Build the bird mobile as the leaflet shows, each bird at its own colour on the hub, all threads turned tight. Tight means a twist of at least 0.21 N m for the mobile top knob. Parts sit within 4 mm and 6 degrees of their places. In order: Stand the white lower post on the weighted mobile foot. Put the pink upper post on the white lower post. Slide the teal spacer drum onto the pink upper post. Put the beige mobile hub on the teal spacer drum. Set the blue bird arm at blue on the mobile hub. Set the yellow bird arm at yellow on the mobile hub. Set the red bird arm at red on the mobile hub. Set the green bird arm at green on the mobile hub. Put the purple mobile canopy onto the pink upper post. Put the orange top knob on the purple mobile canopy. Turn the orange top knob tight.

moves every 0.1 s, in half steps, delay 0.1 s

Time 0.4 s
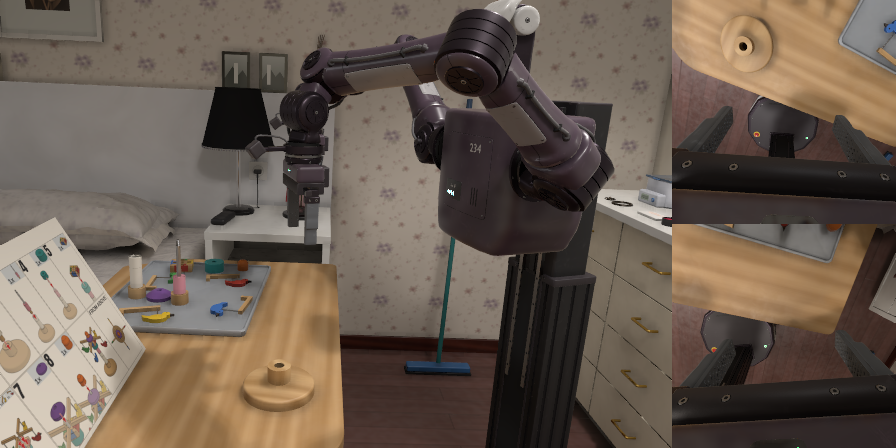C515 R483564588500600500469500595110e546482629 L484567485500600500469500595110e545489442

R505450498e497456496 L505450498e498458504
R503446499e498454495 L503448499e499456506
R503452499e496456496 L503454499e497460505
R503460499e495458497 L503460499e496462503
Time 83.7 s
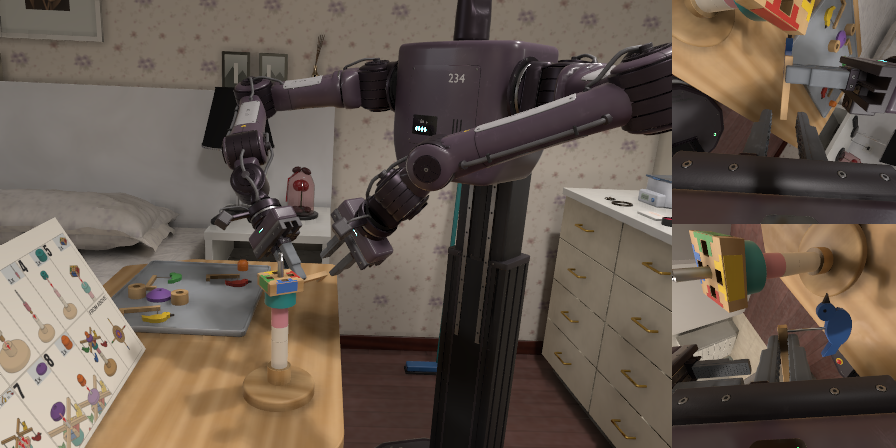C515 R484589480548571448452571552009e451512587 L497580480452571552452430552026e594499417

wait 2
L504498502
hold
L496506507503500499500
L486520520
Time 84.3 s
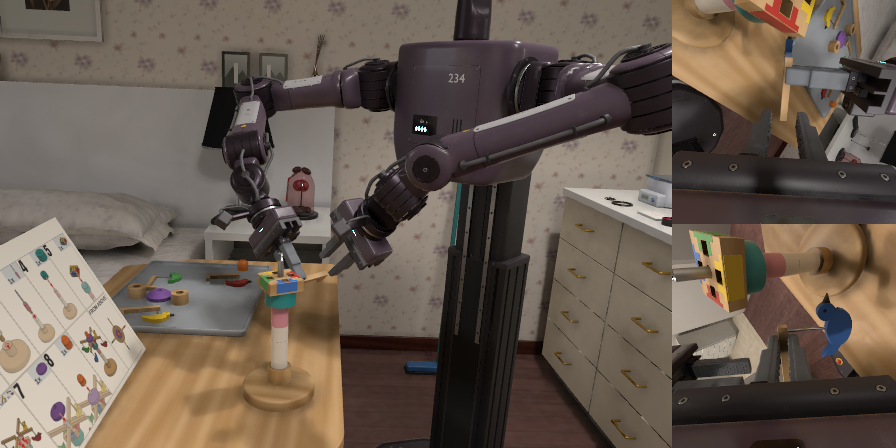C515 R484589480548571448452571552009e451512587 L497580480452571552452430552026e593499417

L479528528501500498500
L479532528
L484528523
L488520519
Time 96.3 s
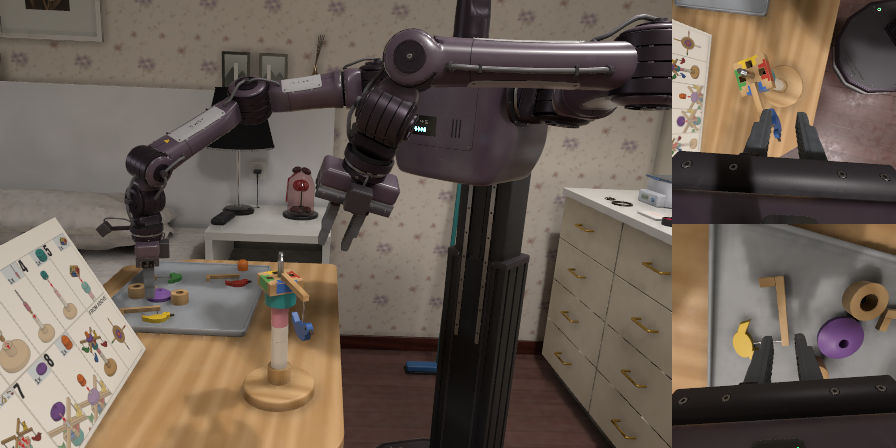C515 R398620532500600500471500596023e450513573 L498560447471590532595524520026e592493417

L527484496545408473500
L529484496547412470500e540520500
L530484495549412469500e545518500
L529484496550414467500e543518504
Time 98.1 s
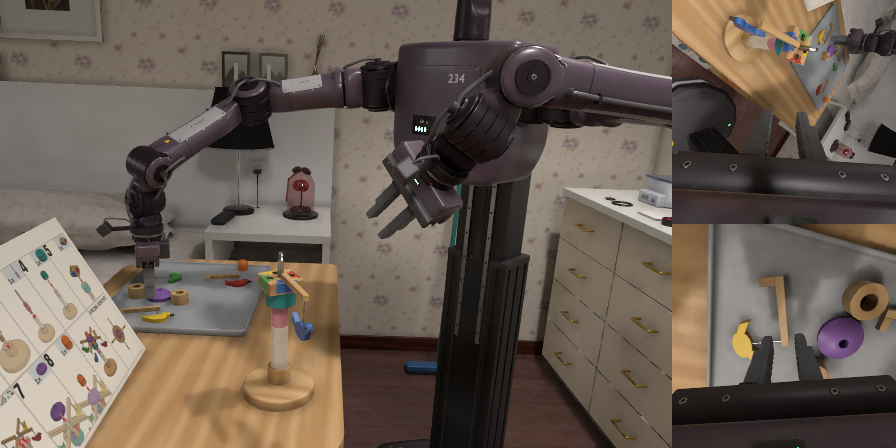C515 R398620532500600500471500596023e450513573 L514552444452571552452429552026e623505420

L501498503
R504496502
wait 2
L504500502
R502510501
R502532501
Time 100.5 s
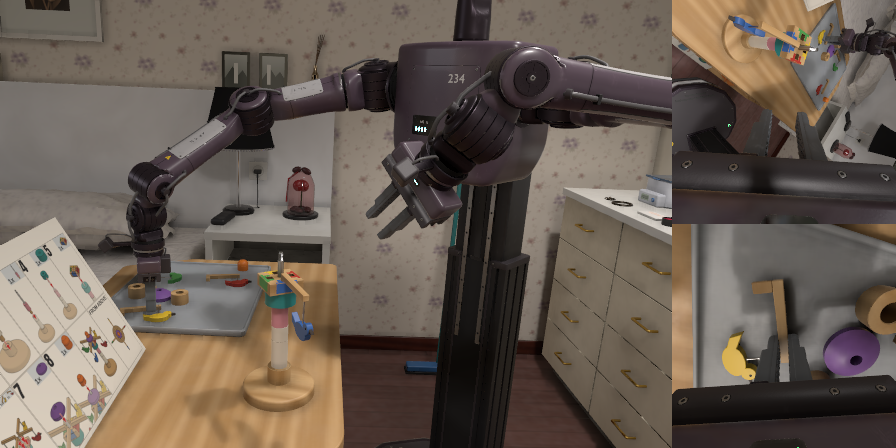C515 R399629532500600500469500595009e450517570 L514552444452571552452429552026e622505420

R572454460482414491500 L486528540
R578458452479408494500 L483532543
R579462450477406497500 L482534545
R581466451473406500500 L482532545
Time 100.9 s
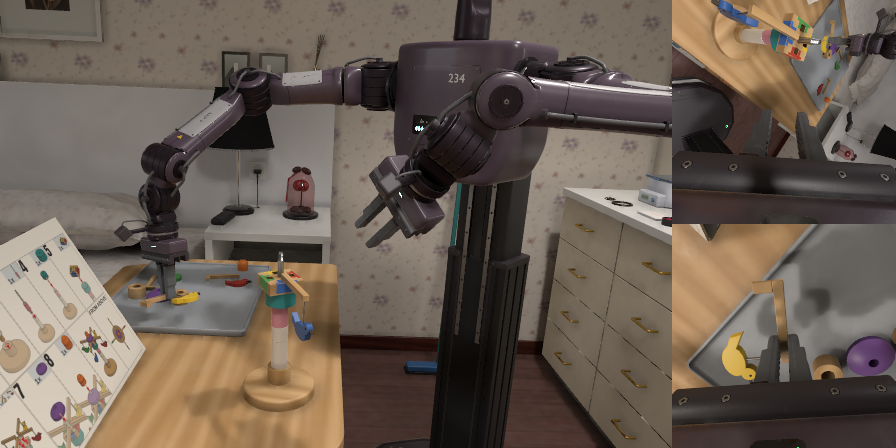C515 R413617523509599489419514557009e449507579 L510559453453571552452429552026e619508419

R582466452470408503500 L483532547
R581466451469410504500 L484534546
R582466449467408508500 L483534547
R582466449463410511500 L482534545e463514497
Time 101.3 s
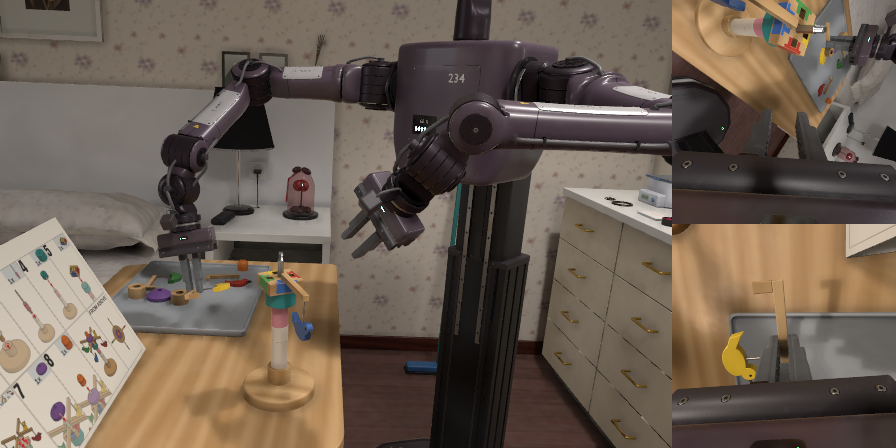C515 R430610512520595478402517487009e449502584 L505567463452571552452429552026e613512418

R581468451460412513500e500494509 L482532545
R581468451458414517500e499504511 L484530541
R582468452457416519500 L486526540
R581468451454418520500 L489524535
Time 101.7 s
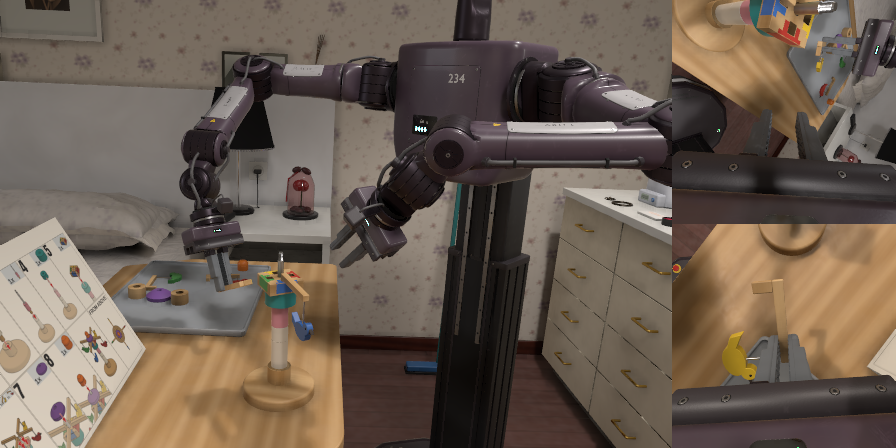C515 R448603501529590467433495426009e450500586 L500574473452571552452429552026e606516418

R582468449451418522500 L490522529
R583470450449420526500 L493516523
R581470451448424528500e499494479 L495512518
R577470454449430530500e497500483 L497506510
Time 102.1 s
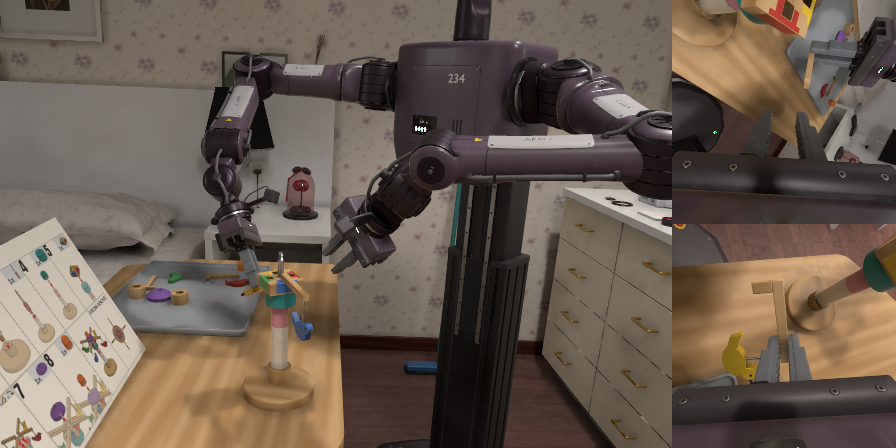C515 R466596491539581457491457410009e450500586 L498579479452571552452429552026e601519418

R571472457452438529500e497512487
R557478466459450524500
R544482475469462518500
R525490486482480509500 L502498501
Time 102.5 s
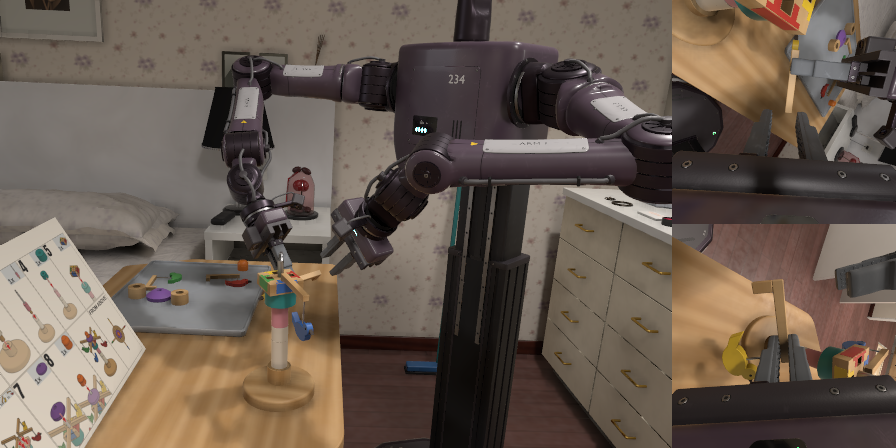C515 R481591481546573449540432438009e449501583 L497580480452571552452429552026e600520419

R511496496494494504500
R502498501
hold
hold
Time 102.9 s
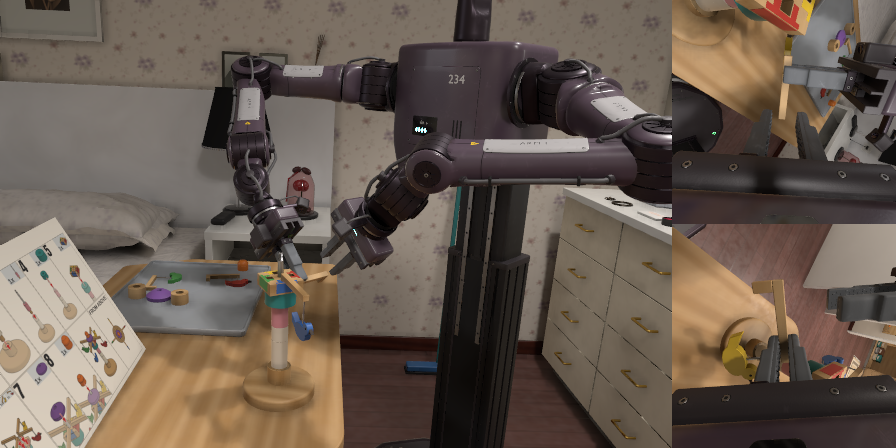C515 R484590479547571447548429448009e449501582 L497580480452571552452429552026e600520419

hold
R499500502
hold
hold
R502500501
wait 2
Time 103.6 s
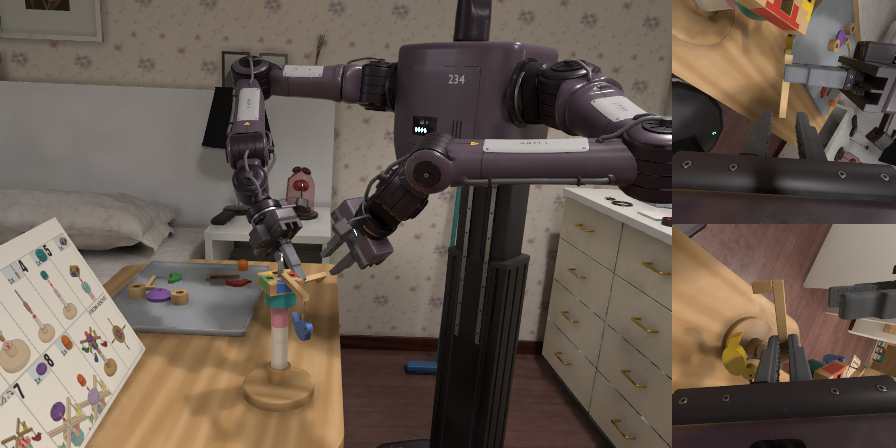C515 R484590479547571447548429448009e449501582 L497580480452571552452429552026e600520419

L490514511
L479530523
L477534529
L478532525497500501500
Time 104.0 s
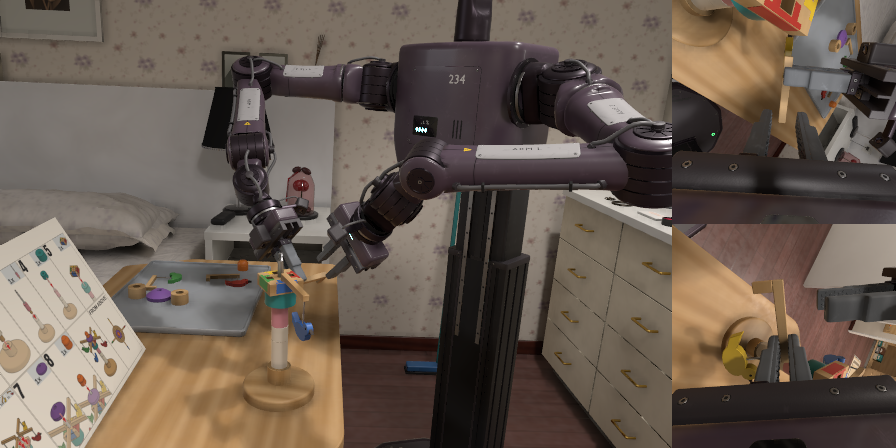C515 R484590479547571448548429448009e449501582 L495582482452571552452429552026e597522419

L485526521
L490518515500500500474
L494510508
hold
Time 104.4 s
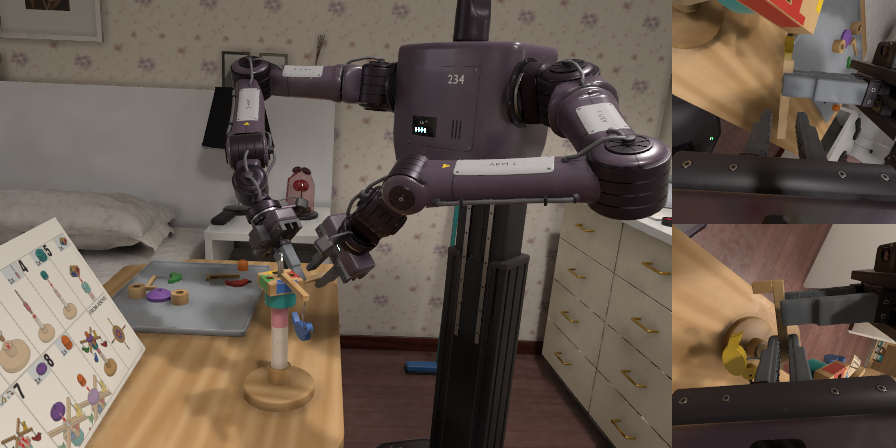C515 R484590479547571448548429448009e449501582 L490589487453571552452430552026e591526421

hold
hold
hold
hold
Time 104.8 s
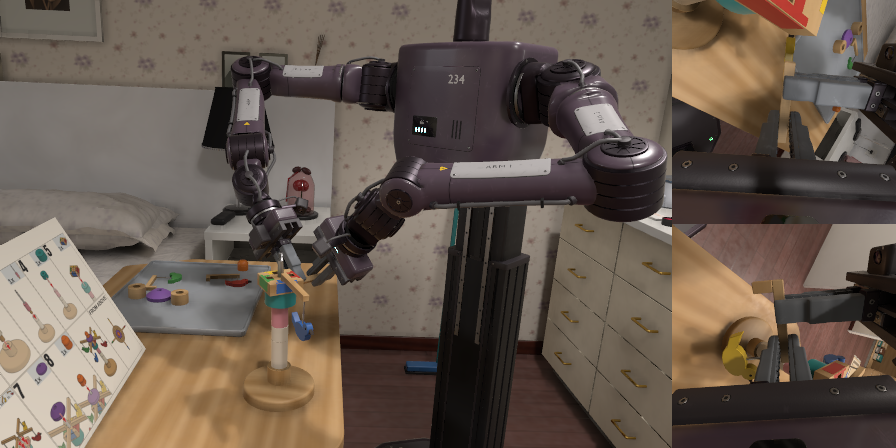C515 R484590479547571448548429448009e449501582 L490590487453571552452430552011e590527421

hold
hold
R502498501500500500514
hold
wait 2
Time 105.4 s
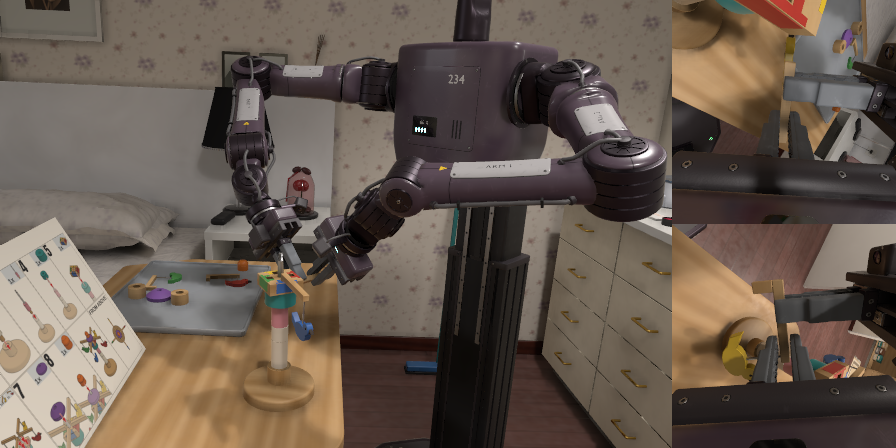C515 R484590480548571448548429448020e449501582 L490590487453571552452430552009e590527421

hold
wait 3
R494486513
R483472525
R471466535505502503500
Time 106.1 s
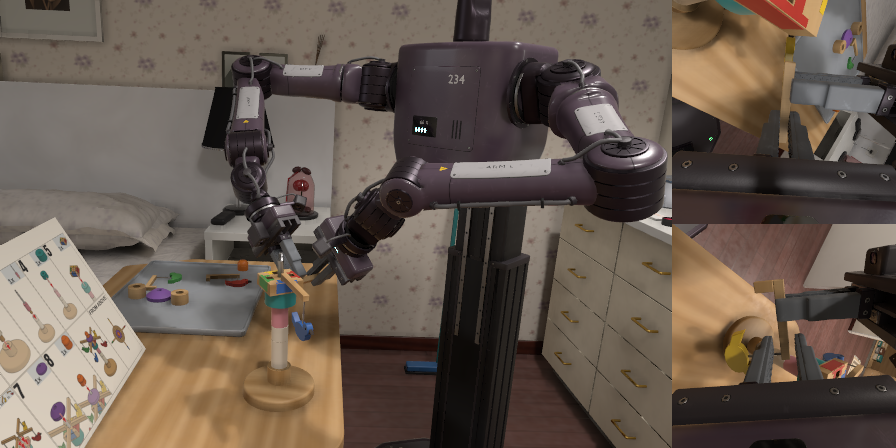C515 R482588481547571448548429448023e449500584 L490590487453571552452430552009e590527421

R464472545511504505500 L504494502497502501500
R456490552516504508500 L507470495487512504500e487470494
R450510555521506511500 L509442487472524506500
R448520554525508513500e502498510 L512420477463536506500
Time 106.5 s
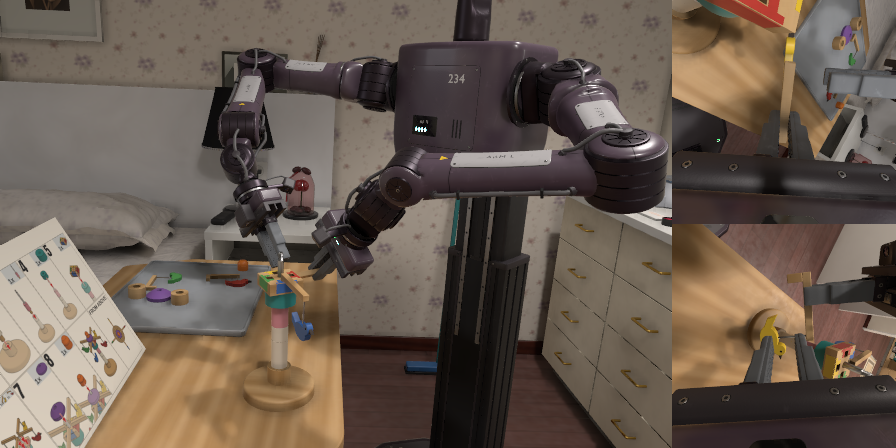C515 R475584490543576452549435442023e451496592 L490587487453573551455431557009e590524420

R450524555525508513500e501502507 L514412467459542506500
R452526556522508513500e501494503 L516410454460546504500
R450526555521508515500e501500498 L517414444461548503500
R450528555524508514500e498508495 L518422433462550501500
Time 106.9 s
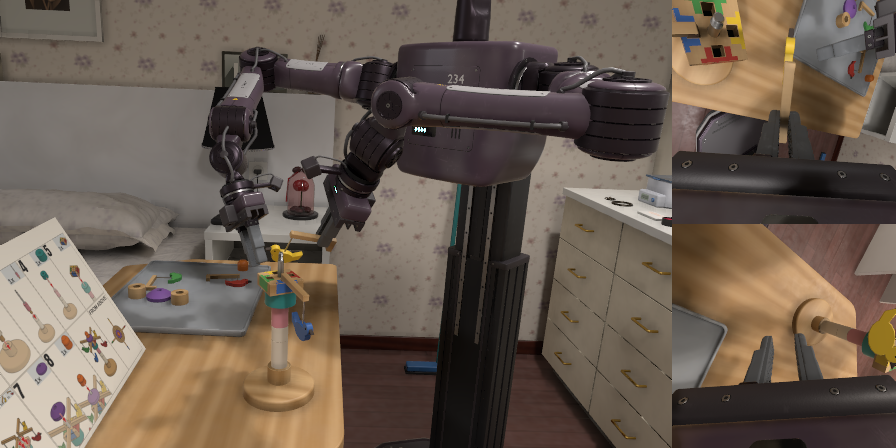C515 R461590503531588465551453427023e452495595 L493567478465585539483454587009e585508418

R452530554522508513500e498506495 L519432422462552499500e485414508
R453530553521508515500e497500492 L517442412463552497500e494400513
R451530554521510515500e496498489 L516452405466552496500e495390524
R451528554521510515500e496502489 L517462399468554493500e493392532
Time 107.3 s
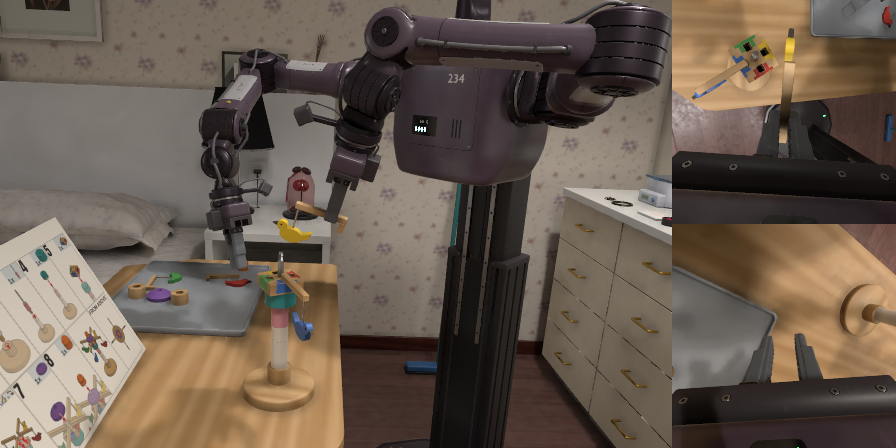C515 R451596513521595477550469419023e452496595 L497555463477594526515477596009e583488419

R452528554521510517500e496512491 L516472396471554492500e486400542
R454528551521510517500e496514489 L513482394471554490500e476420544
R458528548519508516500e496508487 L513488394474552489500e468448537
R462524539516506513500 L513496408479546489500e465470529
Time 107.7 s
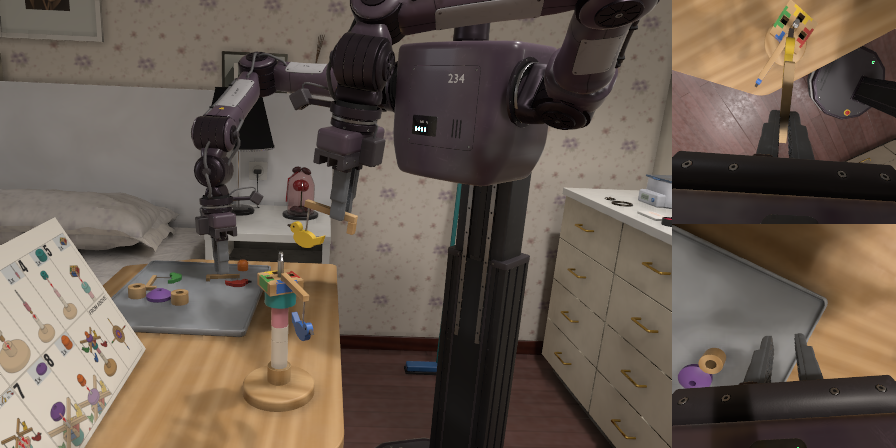C515 R439603526507600493545490411023e452498595 L500548438492599509557497582009e581467427

R470518534512506511500 L511502425483538489500
R486508520507504508500 L508502457490522493500
R498500508 L506500487496508498500
hold
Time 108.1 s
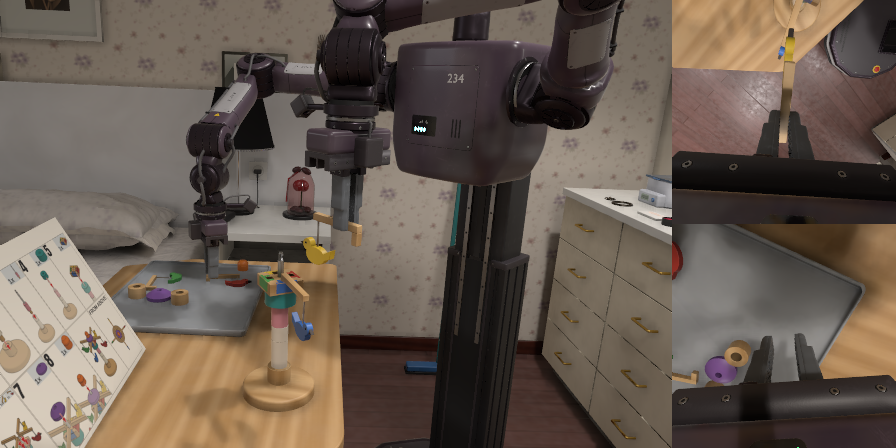C515 R433607532500600500543500410023e451498593 L501548424500600501574499568009e575462432

hold
hold
hold
R502498496 L502502501
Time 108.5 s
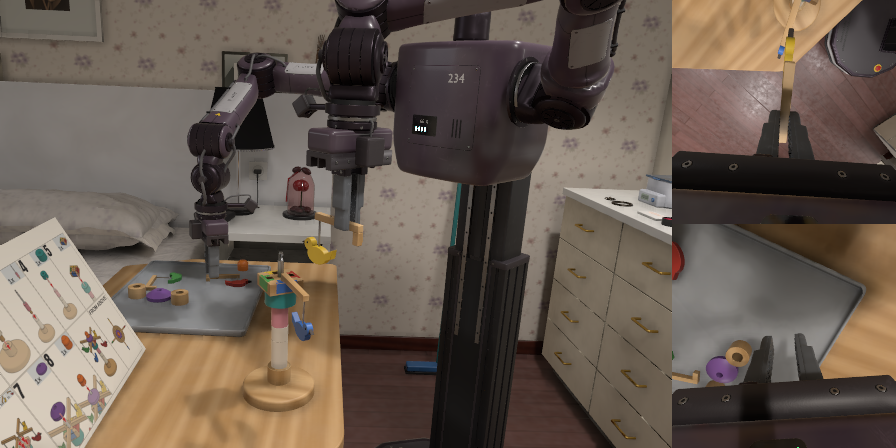C515 R433607532500600500543500410023e451498593 L502548424500600500574500567009e576462432

L503502499
hold
hold
hold
B499498495
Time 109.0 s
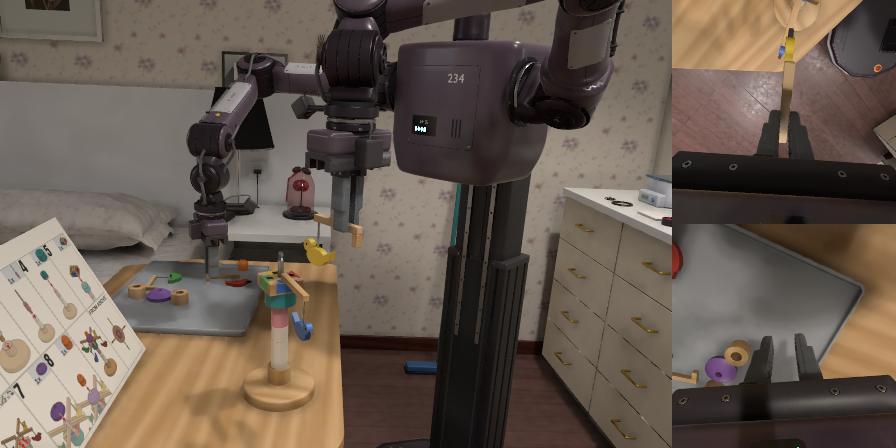C515 R433607532500600500543500410023e451498593 L501549424500600500574500567009e575463432

B495492482
B490485465
B485479450
B482475441
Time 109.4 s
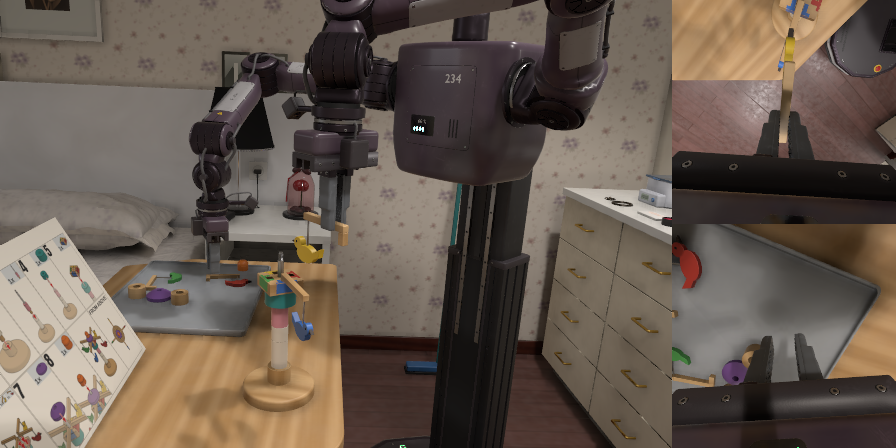C515 R432606542499600501538501407023e453498603 L495549430500600501577499563009e569463436

B482474440
B484477446
B487483459
B493491476
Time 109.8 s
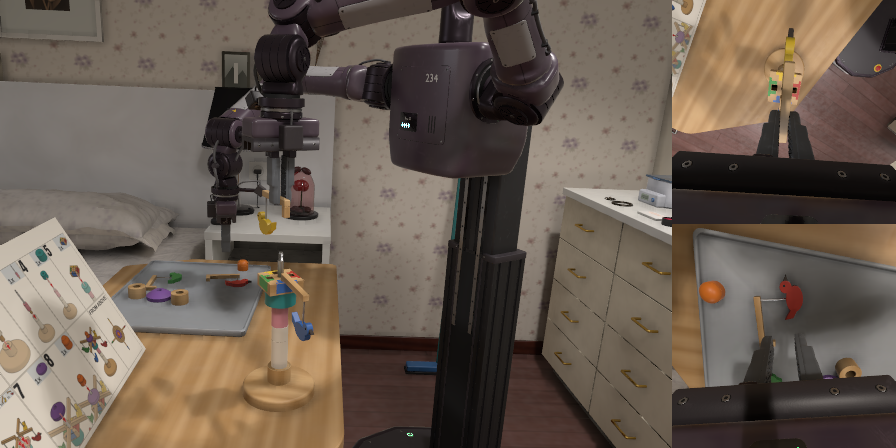C515 R432607583500600500521500402023e464498637 L474548463500600500587500548009e549463452

hold
hold
hold
hold
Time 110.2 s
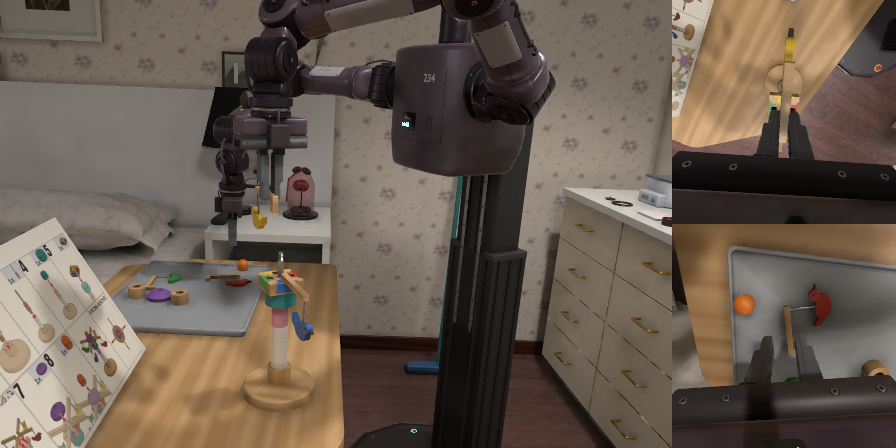C515 R434606590500600500517500401023e468498644 L471549467500600501589500545009e545463455

hold
hold
hold
hold
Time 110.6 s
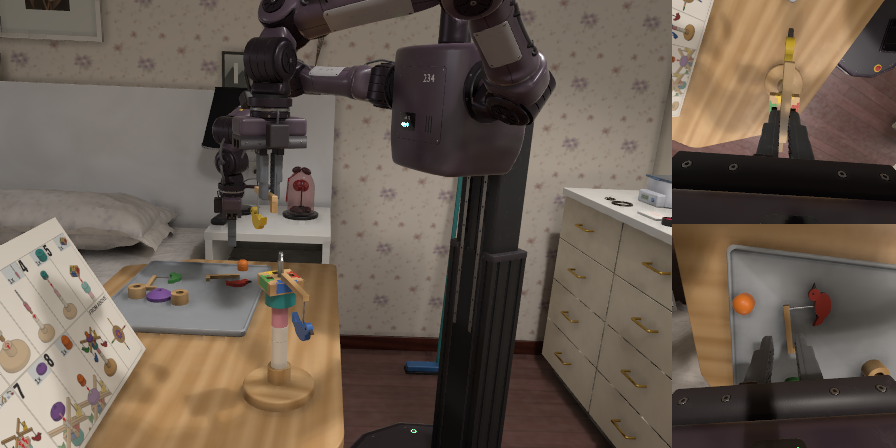C515 R434607590500600500517500401023e468498644 L471549468500600500589500545009e544463456

hold
hold
hold
hold
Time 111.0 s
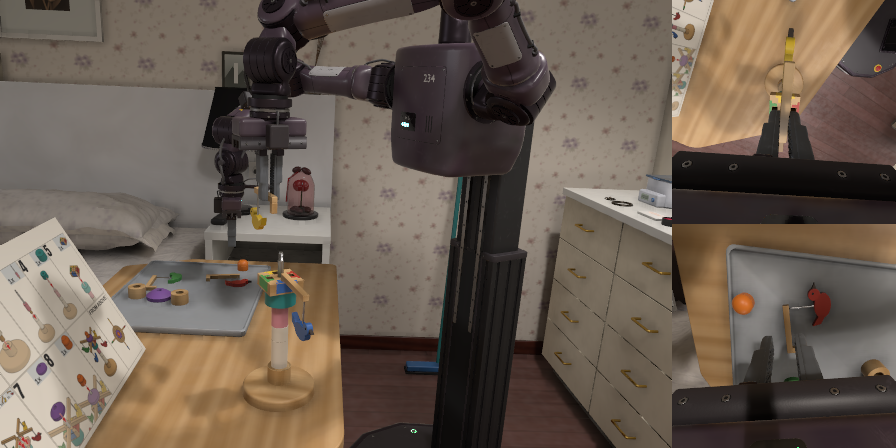C515 R434607590500600500517500401023e468498644 L471549468500600501589500545009e544463456

hold
hold
hold
L505524498
